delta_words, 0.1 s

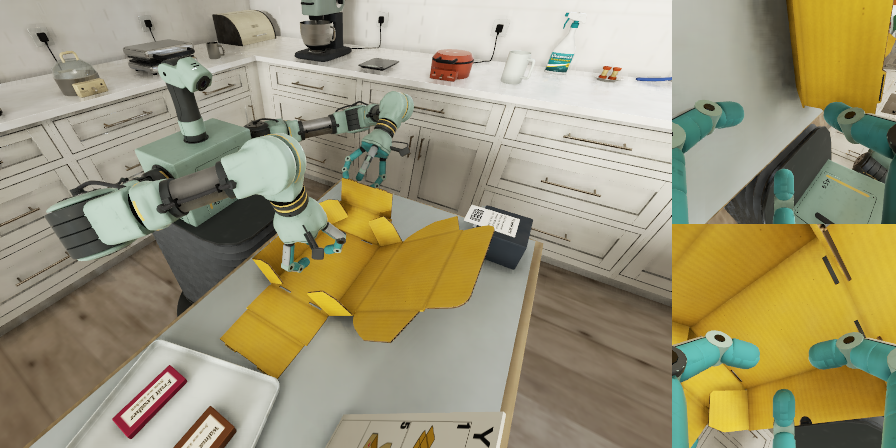R -45 441 433, 20 96 19, -98 18 12, 41, tips 0 -28 133, 25 14 132, -24 14 132. L 63 458 736, -46 64 -61, -2 -69 -72, 70, tips 0 43 145, 37 -22 146, -38 -22 145. Base. Camera 555, 0 64 76, 100 1 0

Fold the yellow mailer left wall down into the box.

R left 3 up 3 near 17 cw 11 tipleft 2 close 1t500500500i500500500m500500500 L right 0 close 1t500500500i500500500m500500500 B500500500
